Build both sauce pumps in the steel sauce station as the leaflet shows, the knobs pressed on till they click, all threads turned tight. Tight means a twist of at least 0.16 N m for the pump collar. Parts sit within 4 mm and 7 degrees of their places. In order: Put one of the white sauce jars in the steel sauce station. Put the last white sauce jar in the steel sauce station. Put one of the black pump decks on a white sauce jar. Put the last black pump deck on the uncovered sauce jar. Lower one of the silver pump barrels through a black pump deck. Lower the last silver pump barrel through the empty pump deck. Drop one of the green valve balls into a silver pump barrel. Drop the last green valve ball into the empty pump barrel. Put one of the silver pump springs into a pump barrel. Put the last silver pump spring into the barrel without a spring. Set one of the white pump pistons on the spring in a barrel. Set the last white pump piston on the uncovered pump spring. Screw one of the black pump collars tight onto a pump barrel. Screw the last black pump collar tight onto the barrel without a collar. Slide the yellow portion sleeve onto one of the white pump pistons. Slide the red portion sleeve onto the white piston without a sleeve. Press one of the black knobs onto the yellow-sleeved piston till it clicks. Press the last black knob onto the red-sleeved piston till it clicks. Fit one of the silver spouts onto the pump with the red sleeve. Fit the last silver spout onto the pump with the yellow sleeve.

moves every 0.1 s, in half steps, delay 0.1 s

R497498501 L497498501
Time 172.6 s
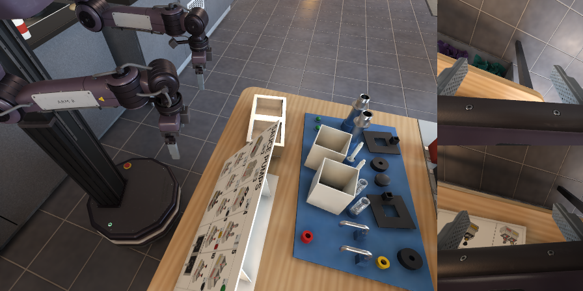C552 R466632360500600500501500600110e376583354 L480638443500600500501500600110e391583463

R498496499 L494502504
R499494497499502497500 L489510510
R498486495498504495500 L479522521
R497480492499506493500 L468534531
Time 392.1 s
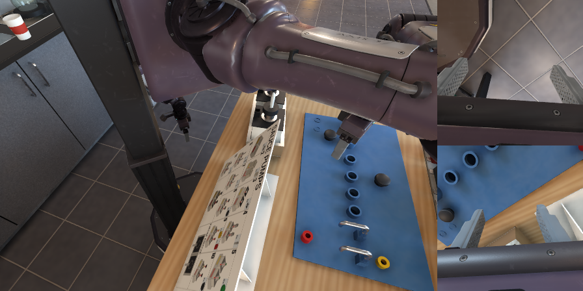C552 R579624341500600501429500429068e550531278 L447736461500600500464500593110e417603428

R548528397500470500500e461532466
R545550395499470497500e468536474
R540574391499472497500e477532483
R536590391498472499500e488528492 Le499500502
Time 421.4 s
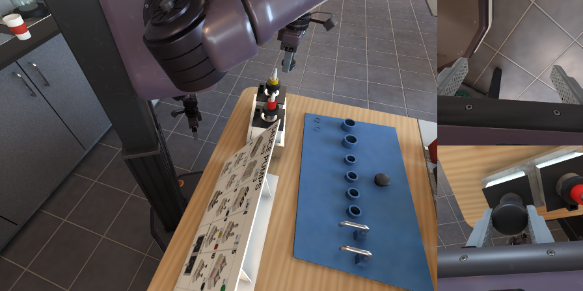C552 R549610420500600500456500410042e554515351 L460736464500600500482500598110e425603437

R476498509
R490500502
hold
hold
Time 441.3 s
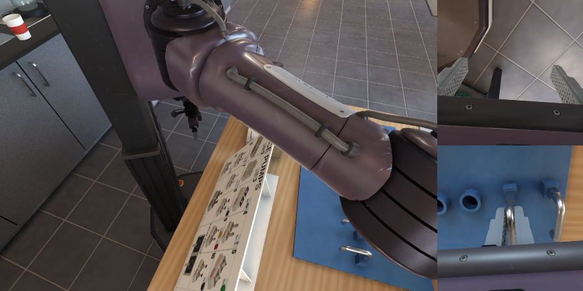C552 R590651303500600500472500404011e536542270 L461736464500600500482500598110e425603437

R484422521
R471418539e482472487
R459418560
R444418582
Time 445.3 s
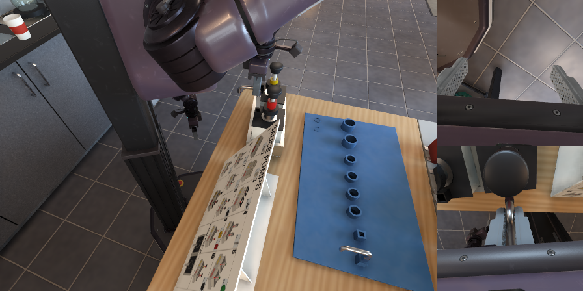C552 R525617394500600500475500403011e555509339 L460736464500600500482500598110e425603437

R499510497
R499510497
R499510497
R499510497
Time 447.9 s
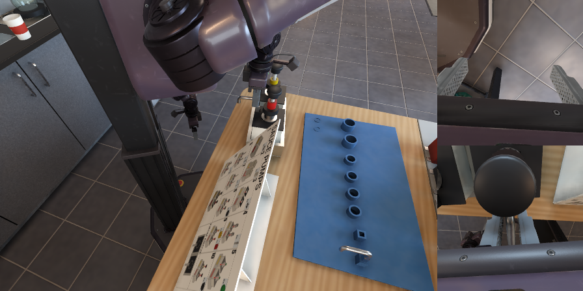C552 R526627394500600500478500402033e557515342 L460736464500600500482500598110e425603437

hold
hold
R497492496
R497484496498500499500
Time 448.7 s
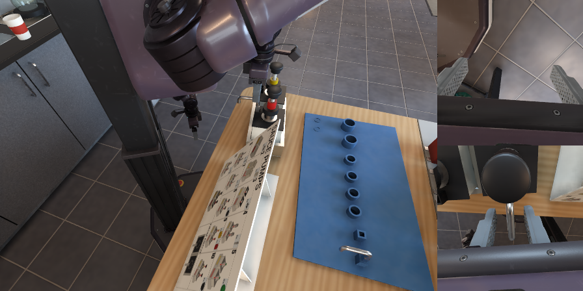C552 R526616394500600500478500402036e555509338 L460736464500600500482500598110e425603437

R511432472
R521446455e484468426
R534466432500502500500e483478408
R546482411e481492390
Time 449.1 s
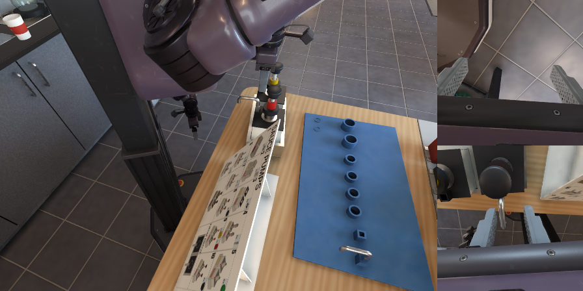C552 R531605385501600500478500403036e552502321 L460736464500600500482500598110e425603437

R551492400e474504382
R553498397500502500500e465514382
R552502394e459522386
R552508394498502499500e453528394
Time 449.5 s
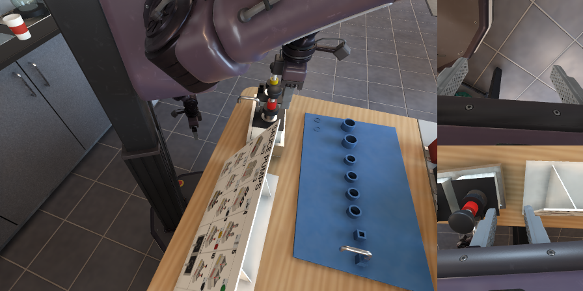C552 R543604363500600500477500403036e545505294 L460736464500600500482500598110e425603437

R554520395498502499500e452538405
R555532398498502499500e455546417
R556546396498502499500e457552427
R557558397498502499500e461560437
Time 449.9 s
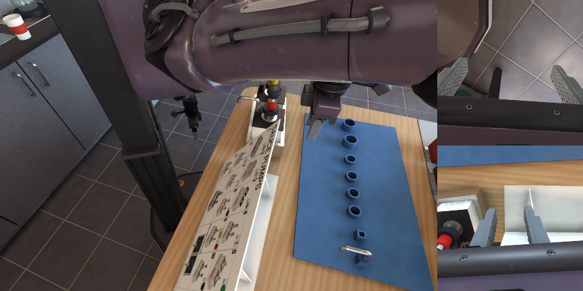C552 R554609343500600500476500403036e537512279 L460736464500600500482500598110e425603437

R556564396498502499500e462572445
R556568394e463578452
R556568394499502497500e461572460
R555568393499504497500e467560471
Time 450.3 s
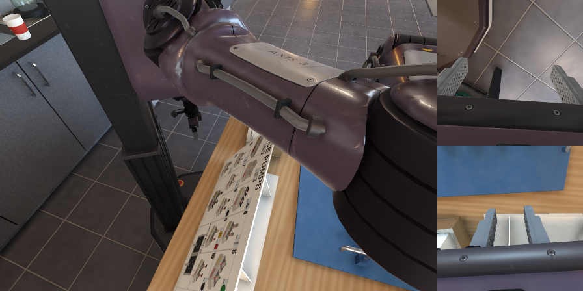C552 R567624320499600501474500403036e528527266 L460736464500600500482500598110e425603437

R556566396e481548484
R557566398496502498500e496536494
R551560407e504526500
R544550421499502497500
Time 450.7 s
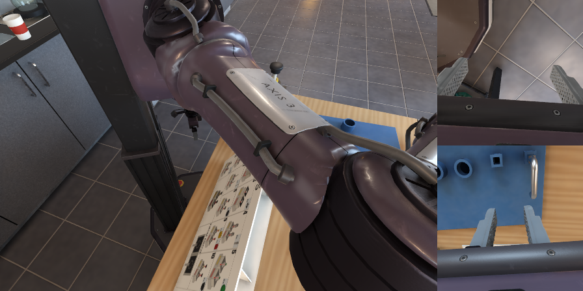C552 R579639298499600500472500404036e523538261 L460736463500600500482500598110e425603437

R533534445
R520520467
R510510483
hold
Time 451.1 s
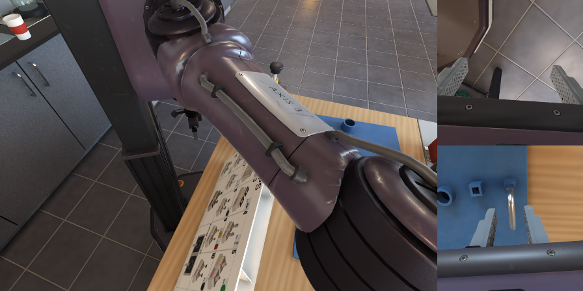C552 R585646286500600500472500404036e525541262 L460736464500600500482500598110e425603437

hold
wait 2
R498496504
R499496506
hold
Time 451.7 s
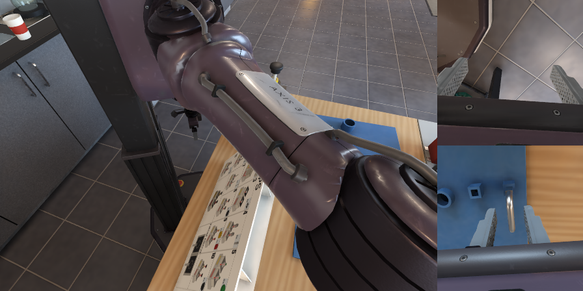C552 R586646287500600500472500404036e526541262 L460736464500600500482500598110e425603437

hold
hold
R497508501
R497520501
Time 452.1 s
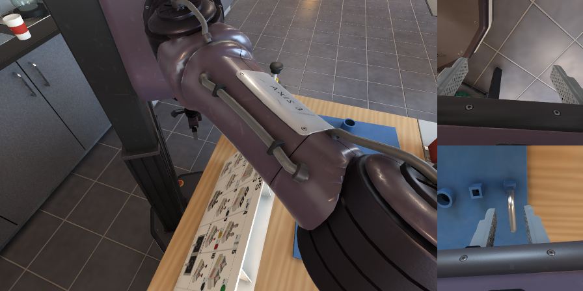C552 R586646287500600500472500404036e526541263 L460736464500600500482500598110e425603437

R497532501
R497538501
R497536501500498500500
R497530501
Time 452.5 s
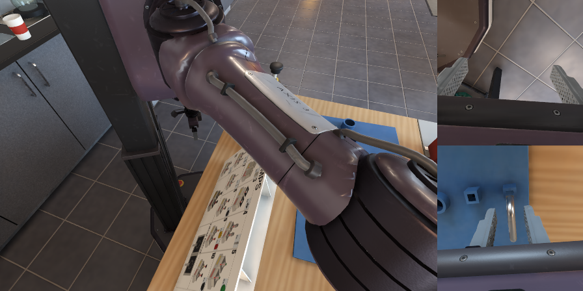C552 R586654287500600500472500404036e528542264 L461736464500600500482500598110e425603437

R497522501
R497514501
R499506502
hold
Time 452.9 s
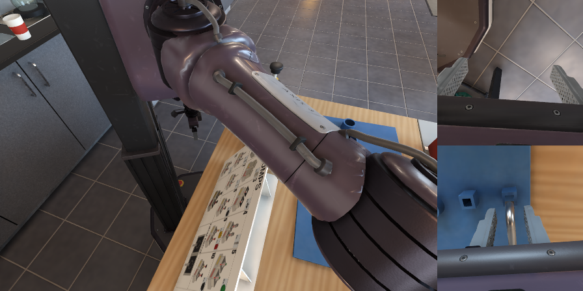C552 R586659287500600500473500404036e530544265 L460736464500600500482500598110e425603437

hold
hold
R497498501500500500472
hold
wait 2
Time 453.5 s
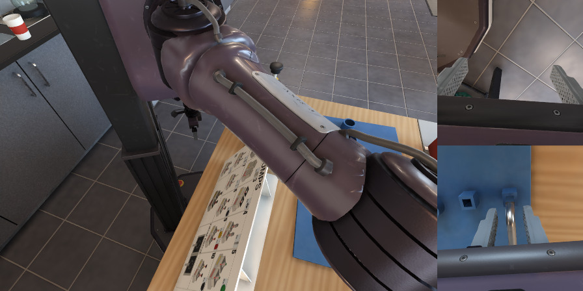C552 R586659287500600500473500404019e530544265 L460736464500600500482500598110e425603437

hold
hold
R497494501
R497486501
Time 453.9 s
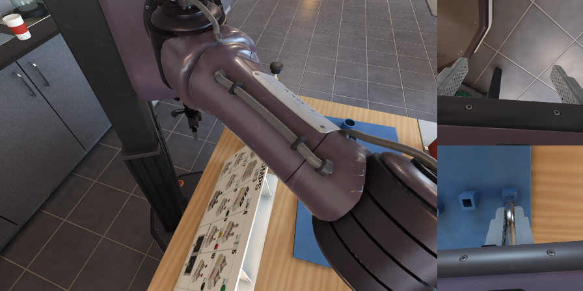C552 R586658287500600500473500404011e530544265 L461736464500600500482500598110e425603437

R496472503
R498456504
R497440507
R493428514
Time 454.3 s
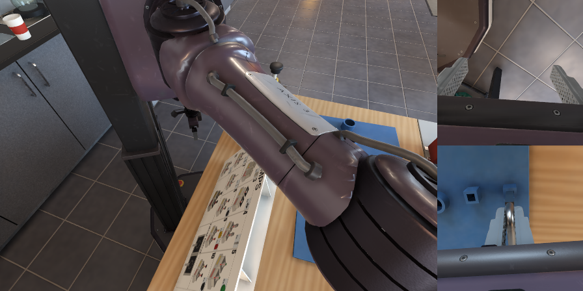C552 R585650287500600500473500404010e527542263 L460736464500600500482500598110e425603437

R486420533
R478418556
R471418581
R464418600
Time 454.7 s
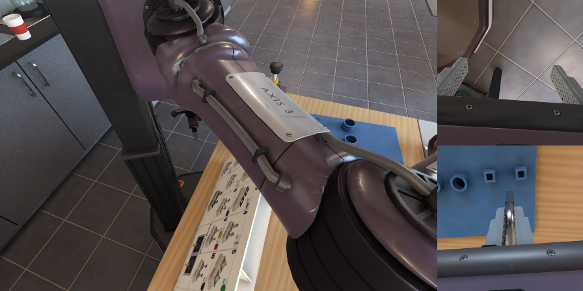C552 R581632299500600500473500404010e523539261 L460736463500600500482500598110e425603437

R459418611
R457420615e535452523
R456420616e547430537
R457418615e549414552
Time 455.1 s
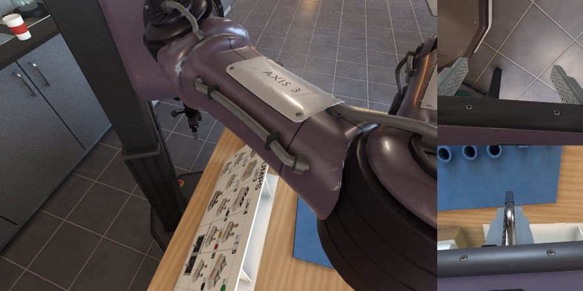C552 R572614323501600500473500404010e529530266 L460736464500600500482500598110e425603437

R454420616499498502500e546406562
R454422616e538400573
R454430616e536414579
R457444615e536434583
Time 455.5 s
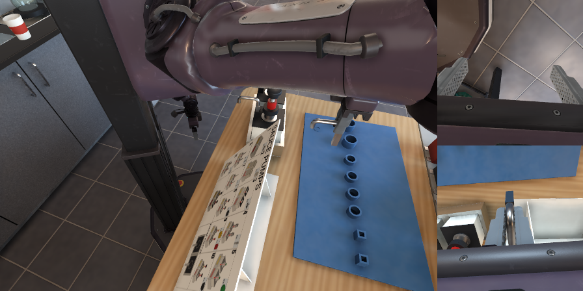C552 R563598347501600499473499404010e538510281 L460736464500600500482500598110e425603437

R456462616e532436592
R456480616e530446600
R457490615e534466602
R456496616502498501500e535482605
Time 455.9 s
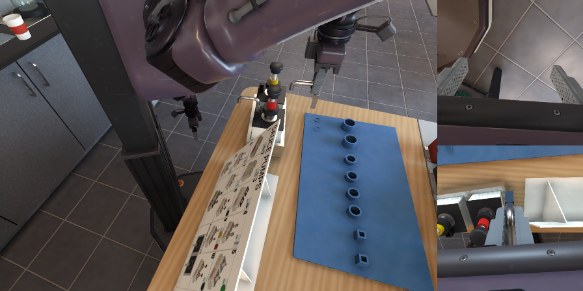C552 R554592372501600499473499404010e545499302 L460736464500600500482500598110e425603437

R456500616e530490609
R457500615e521496611
R455500614e512498612
R455500614e503502612
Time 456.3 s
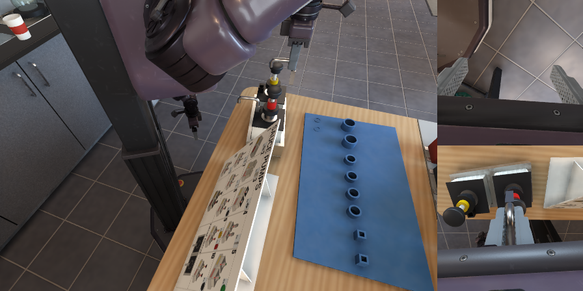C552 R545592394501600499474499403010e548497321 L461736464500600500482500598110e425603437

R456500608502498501500e494504608
R459500602e486506600
R465500588e482508586
R473500567
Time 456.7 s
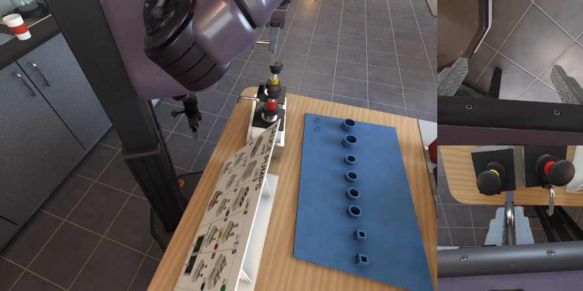C552 R535593420500600499475499403010e545498350 L460736464500600500482500598110e425603437

R482508542
R491524520
R497546505e515534520
R500566500
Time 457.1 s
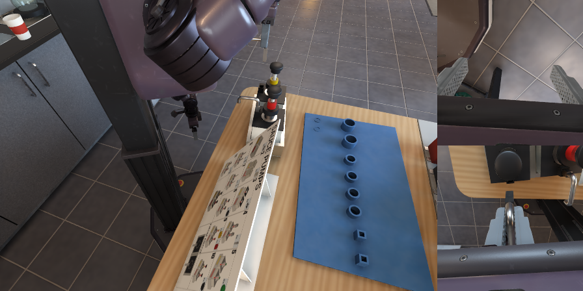C552 R533597426500600499475499403010e544500356 L460736464500600500482500598110e425603437

R499576497
R496574498
R496560498
R497540496
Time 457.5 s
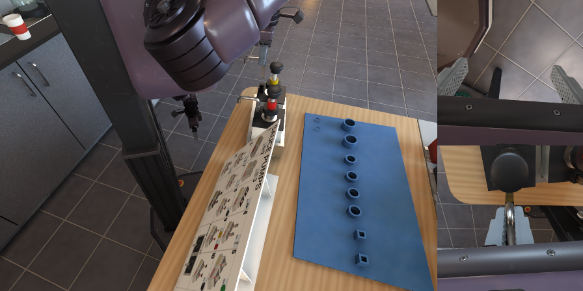C552 R533614427500600499475499403010e548512362 L461736464500600500482500598110e425603437

R500520496
R499506497
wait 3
R497498496
R496498494
